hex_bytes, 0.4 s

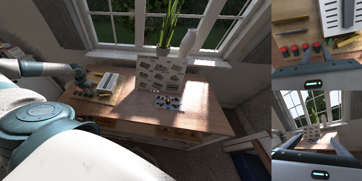R 500 338 -98, -17 7 98, 91 38 13, 128. L -393 625 486, 0 100 0, 98 0 -22, 42. Base. Head 30 50. Camera 653, 0 76 65, 100 0 0

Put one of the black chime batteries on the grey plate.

8008008008008008000008037FD8017FE7F87FFF95800800800800800
